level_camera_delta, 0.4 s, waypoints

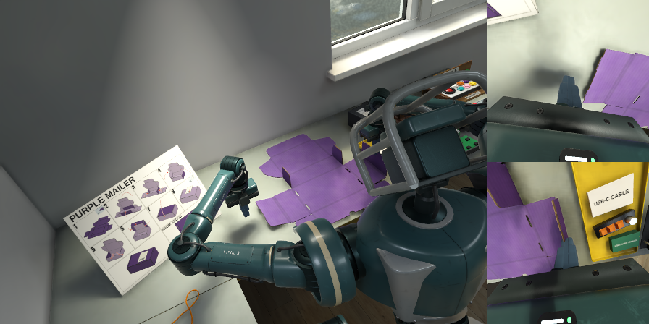R 332 804 976, 0 100 0, 93 0 36, 0. L -155 839 793, 1 100 1, 93 -1 36, 0. Base. Camera 1698, -12 61 78, 98 19 0

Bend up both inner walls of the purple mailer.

R469513484500500500501 L500500500500500500501 B500500500
